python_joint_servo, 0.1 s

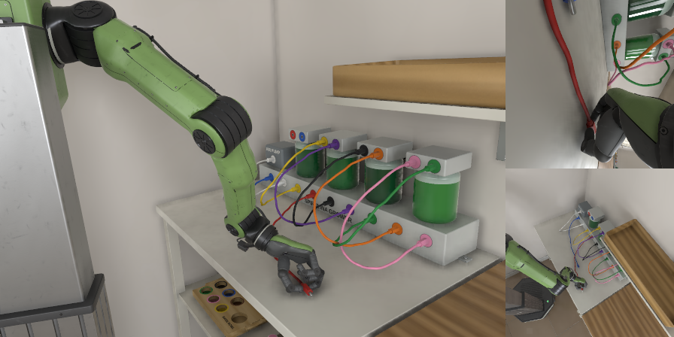R joints -51 41 83 -78 89, -97 -555 2, -74 -7 -67, 10 -100 0, 4, tips 17 33 105, 18 61 107, 7 44 73, -10 40 65. Torso joints 890. Base. Camera -797 -334 508, 95 -16 -28, -18 -98 -6
arm.servo_j([-0.887, 0.721, 1.441, -1.365, 1.552])
arm.gripper.move(0.004)
arm.move_thumb(0.017, 0.033, 0.105)
arm.move_index(0.018, 0.061, 0.107)
arm.move_middle(0.007, 0.044, 0.073)
arm.move_ring(-0.010, 0.040, 0.065)
torso.move(0.890)
base.move(0.000, 0.000, 0.000)

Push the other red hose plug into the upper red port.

arm.servo_j([-0.883, 0.717, 1.437, -1.360, 1.546])
arm.gripper.move(0.000)
arm.move_thumb(0.019, 0.049, 0.098)
arm.move_index(0.021, 0.045, 0.099)
arm.move_middle(0.007, 0.044, 0.071)
arm.move_ring(-0.010, 0.040, 0.063)
